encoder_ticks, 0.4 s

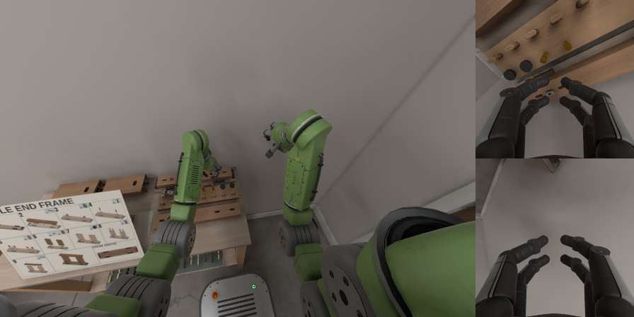R joints 5 -9 61 104 121 147 78, 540 -237 1175, 70 -6 -71, 58 63 52, 18, tips 18 -17 146, 18 17 146, -18 17 147, -18 -17 147. L joints -17 16 32 72 127 142 23, 581 36 960, 16 -10 -98, 49 87 -1, 17, tips 18 17 146, 18 -17 147, -18 -16 147, -18 17 147. Torso joints 742. Base. Camera 111 -14 1586, 65 -11 -75, -17 -98 0
2104,1948,2746,3237,3421,3722,2933,18,18,-17,146,18,17,146,-18,17,147,-18,-17,147,1859,2231,2418,2871,3496,3668,2306,17,18,17,146,18,-17,147,-18,-16,147,-18,17,147,742,0,0,2048

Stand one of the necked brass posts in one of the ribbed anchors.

2104,1949,2746,3237,3421,3721,2934,18,18,-17,147,18,17,147,-18,17,147,-18,-17,147,1844,2160,2426,2969,3316,3735,2656,17,18,17,146,18,-16,147,-18,-17,147,-18,18,146,742,0,0,2048
